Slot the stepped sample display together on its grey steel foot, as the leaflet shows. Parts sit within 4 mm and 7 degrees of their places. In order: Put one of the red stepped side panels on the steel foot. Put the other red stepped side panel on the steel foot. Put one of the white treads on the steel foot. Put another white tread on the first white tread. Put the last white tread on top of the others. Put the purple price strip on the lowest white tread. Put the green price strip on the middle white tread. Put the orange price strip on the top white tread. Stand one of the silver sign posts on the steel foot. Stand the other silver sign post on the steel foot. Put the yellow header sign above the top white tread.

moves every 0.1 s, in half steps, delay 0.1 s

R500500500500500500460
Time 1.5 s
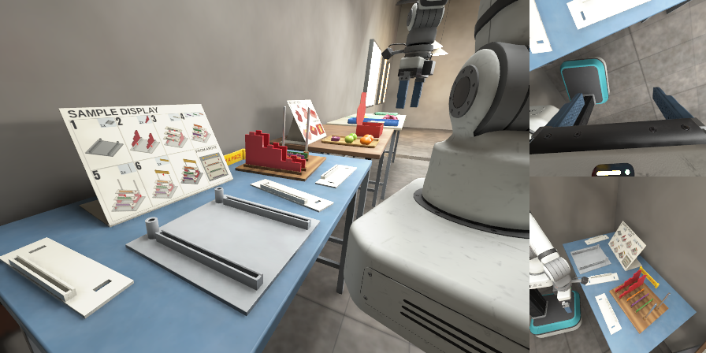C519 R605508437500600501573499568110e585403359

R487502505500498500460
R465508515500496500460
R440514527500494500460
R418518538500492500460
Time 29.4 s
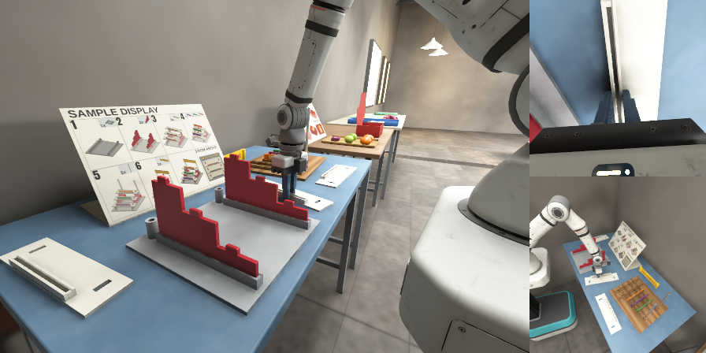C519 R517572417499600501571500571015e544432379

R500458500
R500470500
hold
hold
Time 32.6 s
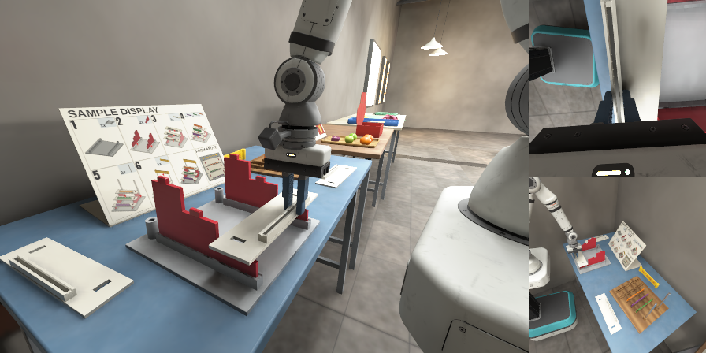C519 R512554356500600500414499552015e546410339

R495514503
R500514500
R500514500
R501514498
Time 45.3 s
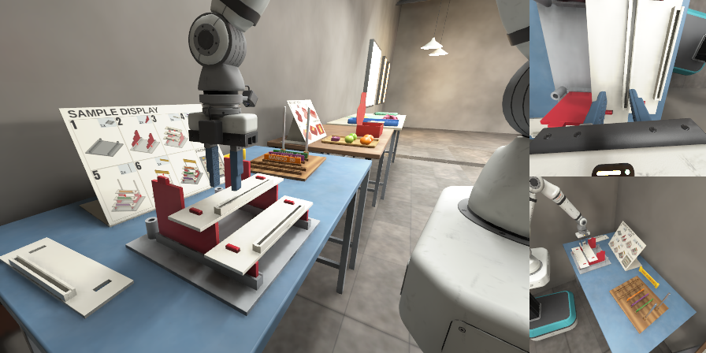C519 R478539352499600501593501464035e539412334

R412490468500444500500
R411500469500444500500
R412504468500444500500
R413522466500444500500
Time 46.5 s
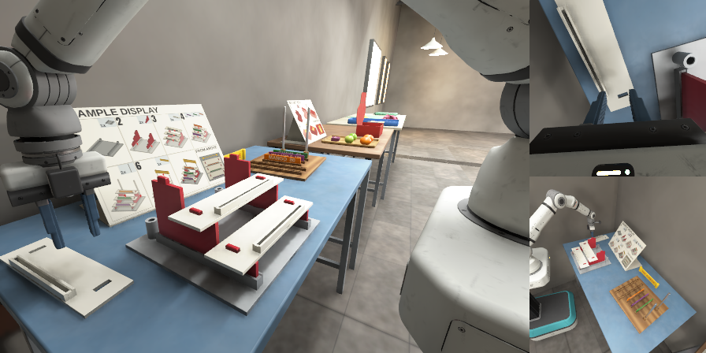C519 R422556331499600500564500577035e501448325

R453532481499470502500
R475516489500484500500
hold
hold
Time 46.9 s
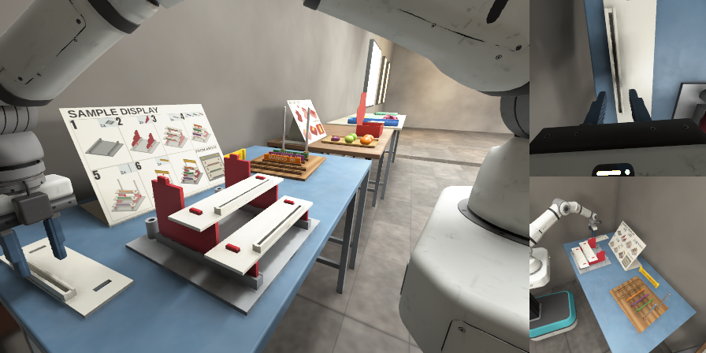C519 R412563326500600500544500590035e495462323

hold
hold
hold
R499520502
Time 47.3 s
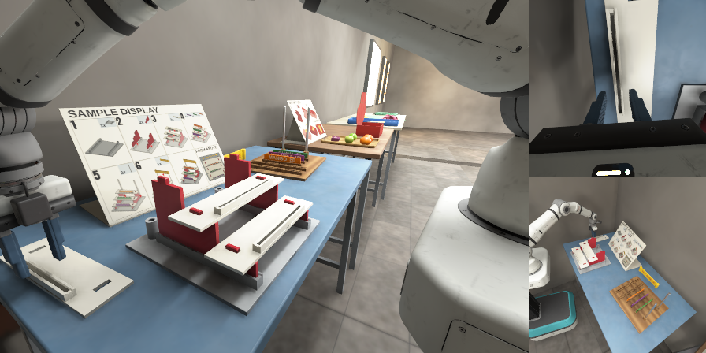C519 R412563326499600500544500590035e495462323

R499538502499500502491
R499544502
R500534503
R502520501
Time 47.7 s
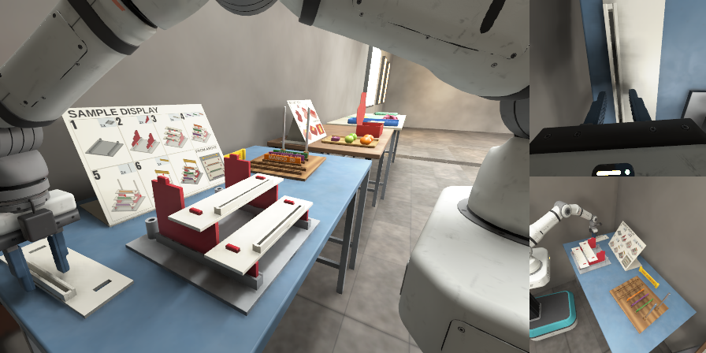C519 R412570327499600499544501590035e493466323

hold
R500500500
R500498500502500501474
hold
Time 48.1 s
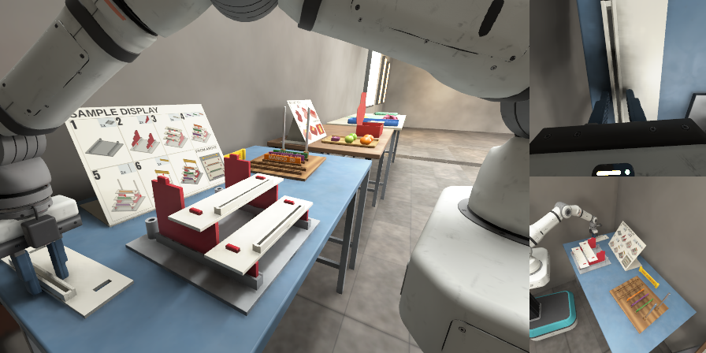C519 R411572327499600499544501590022e493467324

hold
hold
R500496500
R500486500
R500474500
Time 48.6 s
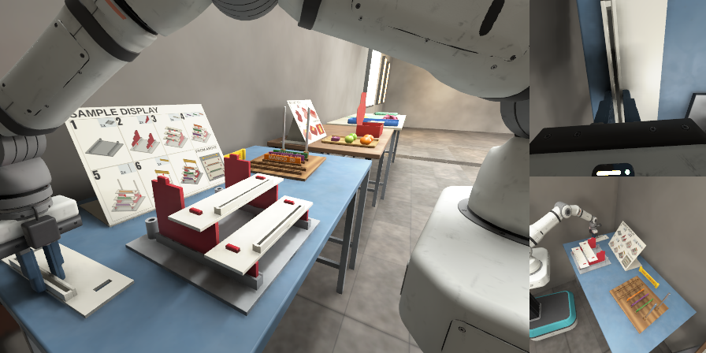C519 R412572327498600500544501590015e493467323

R500462500
R500458500
R500470500
hold
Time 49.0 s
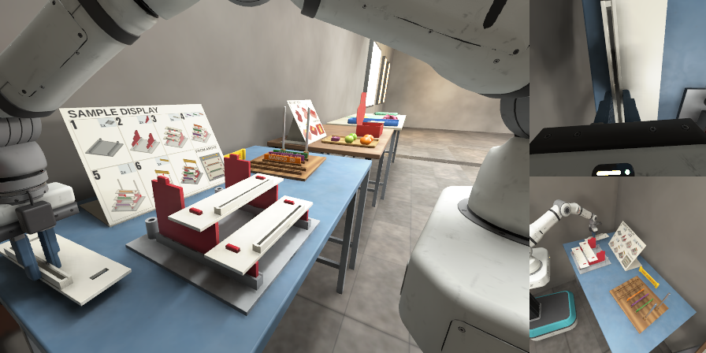C519 R412565327498600500544501590015e494463323

hold
R509478505500496500500
R518454513500490500500
R529428522500482500500
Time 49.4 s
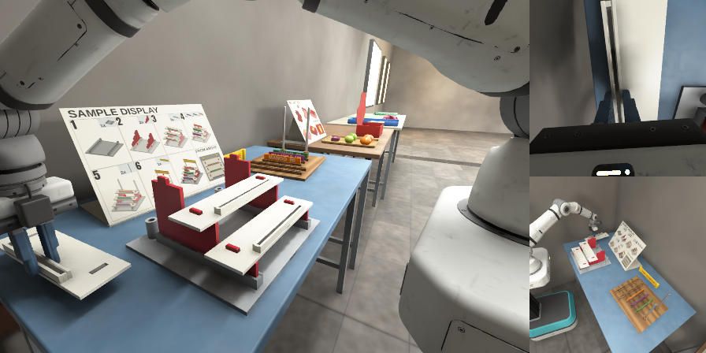C519 R412563327499600500543501590015e495461324

R538412527501478498500
R542400528501476498500
R544398529500474500500
R545402533500472500500
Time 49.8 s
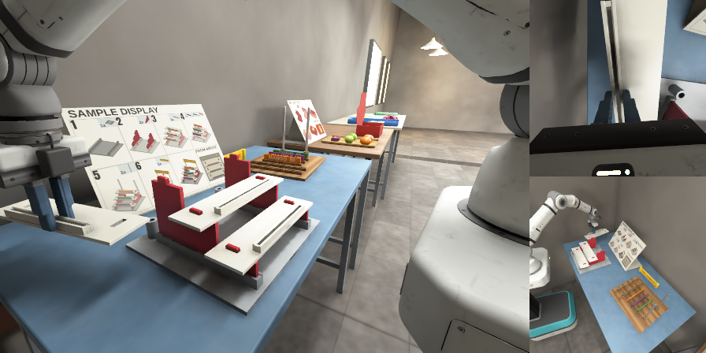C519 R418548332499600500531501595015e503446326

R550412537501470498500
R565444547501460498500
R580480557500450500500
R588498564500446500500
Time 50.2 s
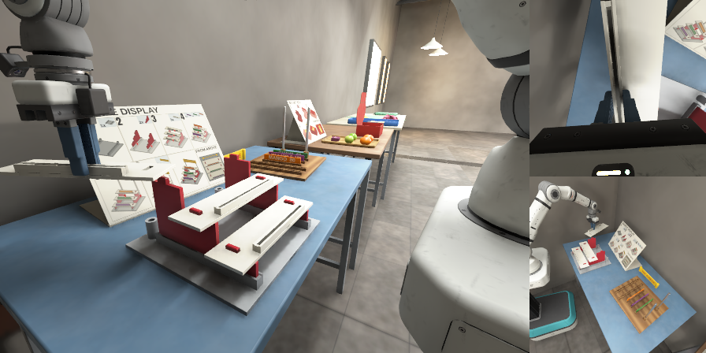C519 R431528341499600500504500600015e515431329

R589498562500444500500
R589498562501444498500
R589498562503444500500
R588500564502444501500
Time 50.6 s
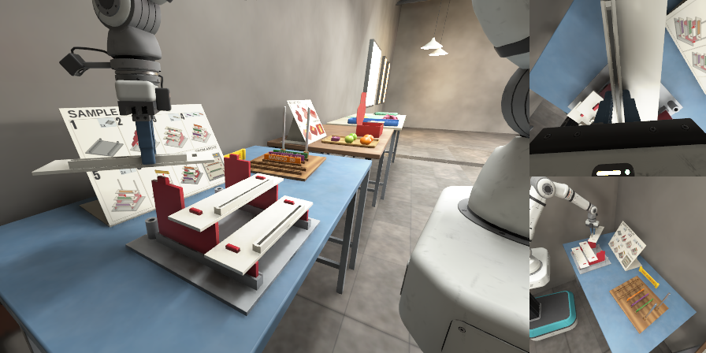C519 R450528355499600499464500593015e527421335

R588500564500444500500
R586504562500446500500
R580510557500448500500
R566510545501458498500
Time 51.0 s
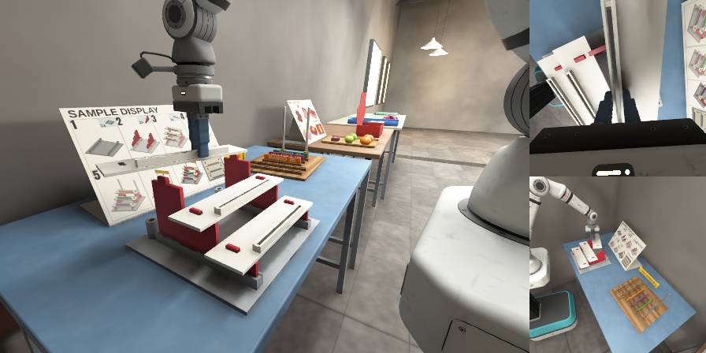C519 R466529367498600499433500574015e538415340

R548506533503470500500
R526502516502484501500
R509500505500494500500
hold
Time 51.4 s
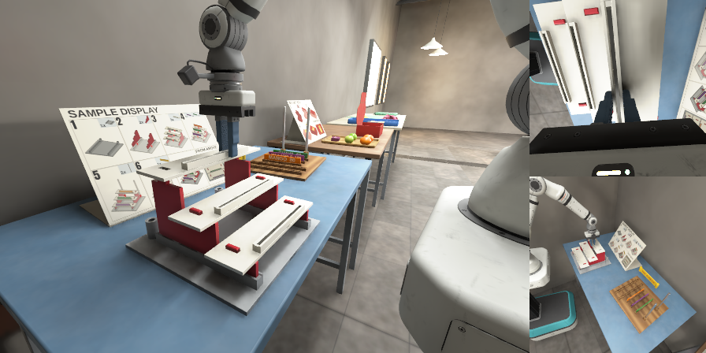C519 R479531376498600500415499553015e543413343

R497498500
R497498500
R490502505
R484508510
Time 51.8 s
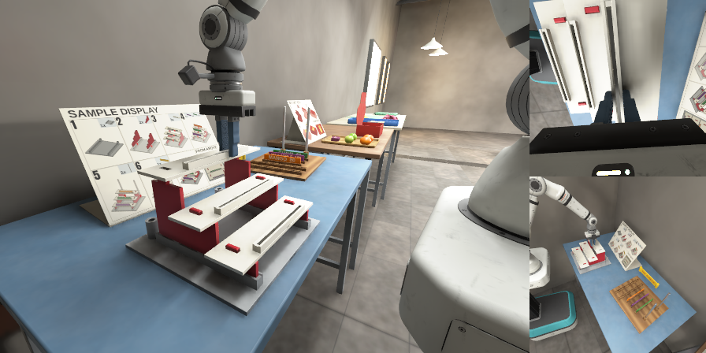C519 R479531376499600500415499552015e542413343

R487512510
R496512505
R500512500
R501514498
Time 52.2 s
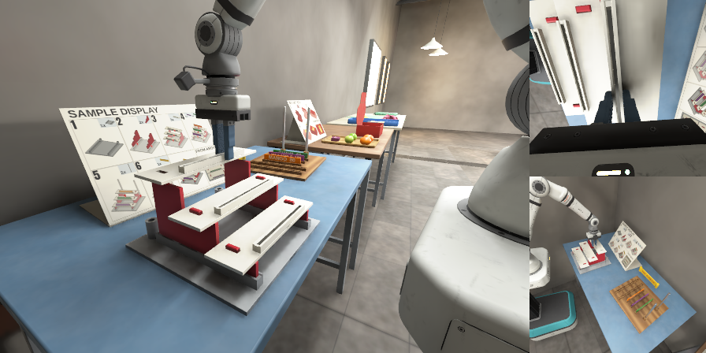C519 R476533378499600500415499552015e540415345

R500516500
R500514500
R500508500
hold
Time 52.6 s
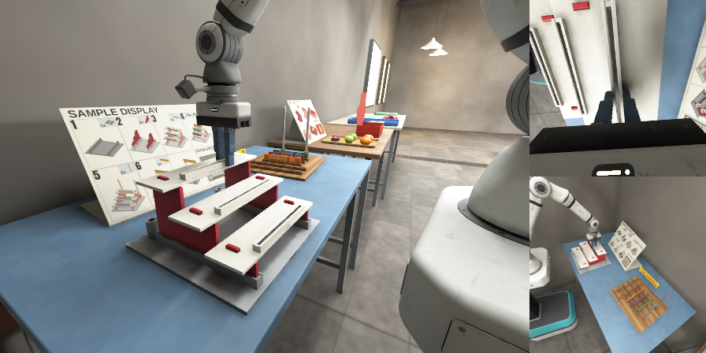C519 R476536378499600500415499552015e538416345

hold
R500502500500500500510
hold
hold
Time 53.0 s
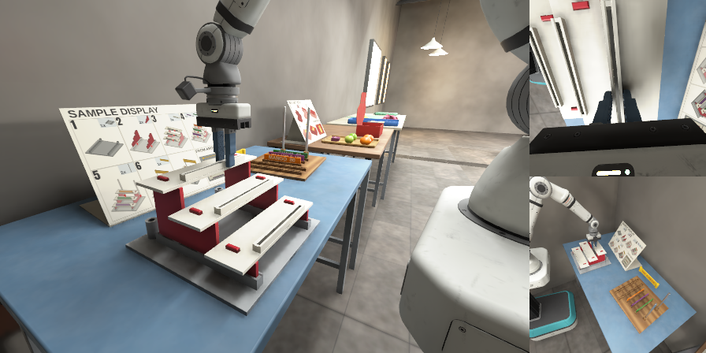C519 R476537378499600500415499552022e538416346

hold
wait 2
R500484500
R500466500
R501454498
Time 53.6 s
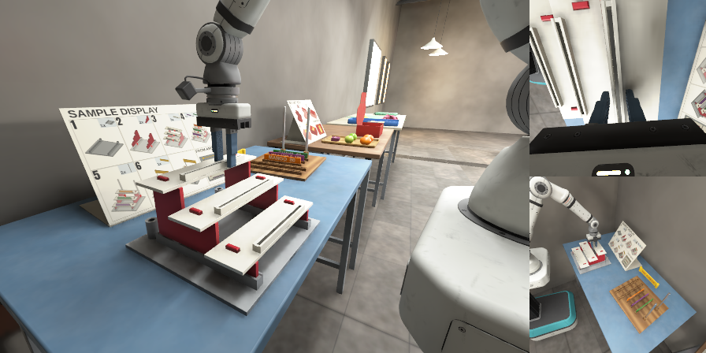C519 R476536378499600500415499552025e538416345

R501456498
R500472500
hold
hold
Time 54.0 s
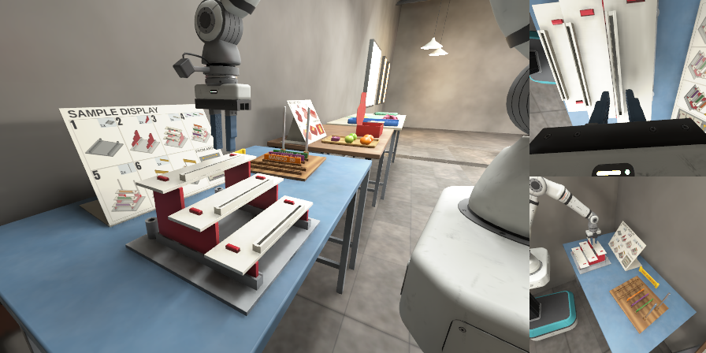C519 R477528378499600500415499552025e542413343

hold
hold
B501500494
B503500484
B506500468
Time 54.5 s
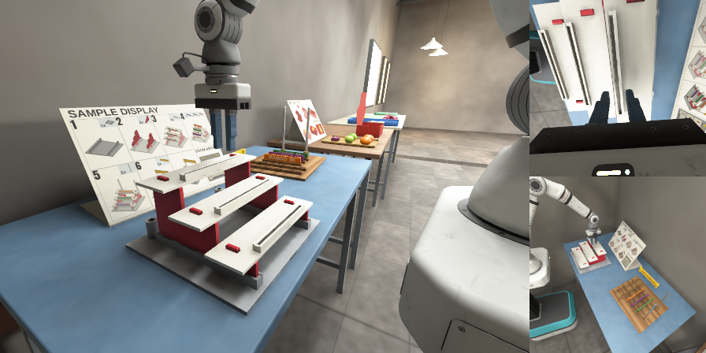C519 R476528378499600500415499552025e542413343

B508499453
R500500503 B510499437
R503500502 B512498425
B514497414
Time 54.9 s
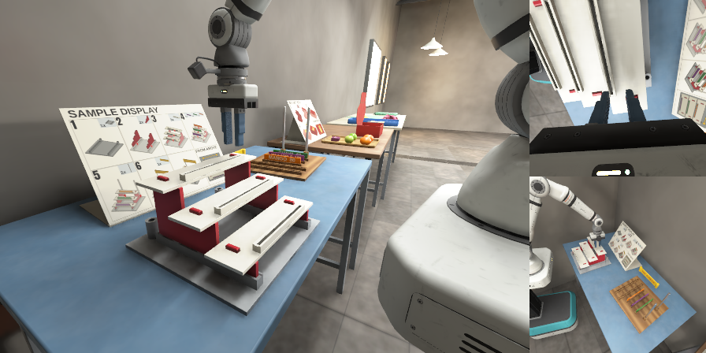C519 R481528393499600500421499561025e543413350

R501500503 B516496405
B516494397
R502500501 B517492394
B517490396
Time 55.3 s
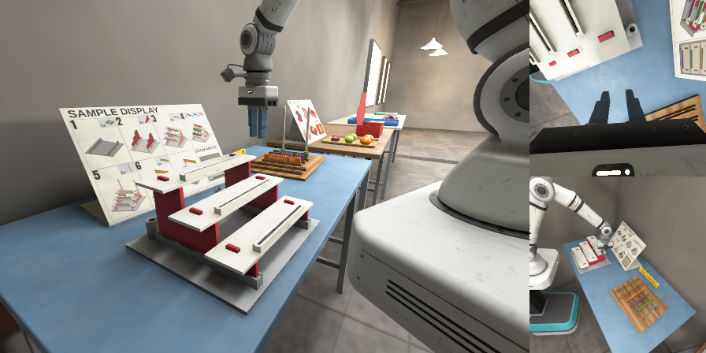C519 R493528416499600500433499574025e547413364

B516488404
B516484416
B516481428
B514480436
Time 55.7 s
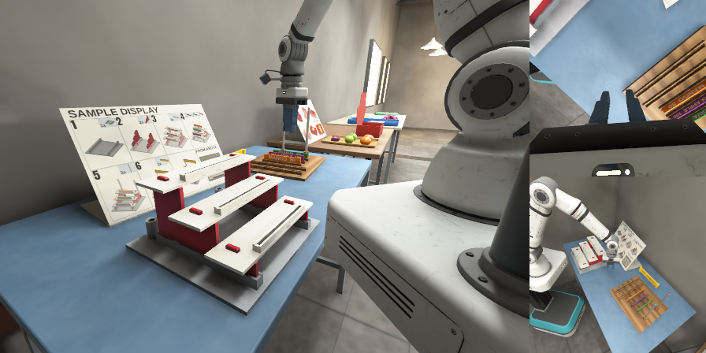C519 R518528444499600500455499589025e556413380

R498500498 B513477446
R498500500 B511475460
B507474473
B504473488
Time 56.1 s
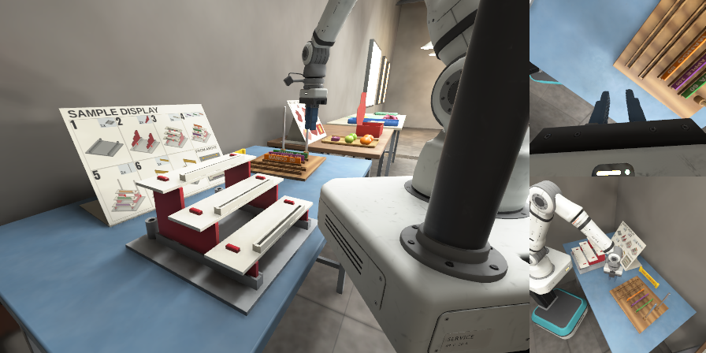C519 R539528461499600500473499596025e563413390

R498498496
hold
hold
hold
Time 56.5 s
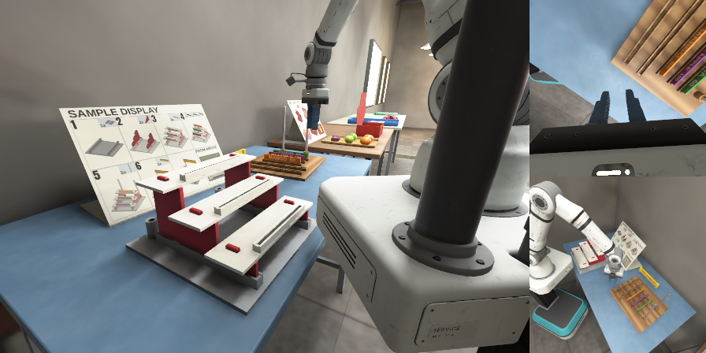C519 R540528462499600501474499596025e564413392

B500500500
E510503
E535509
E568518
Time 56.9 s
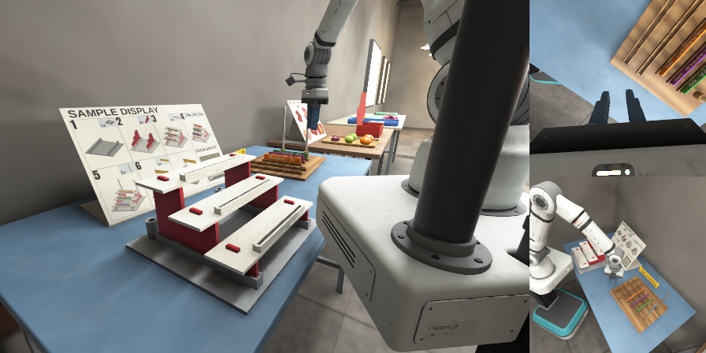C519 R540528463499600501474499596025e564413392

E597525
E612529
E607528
E582522
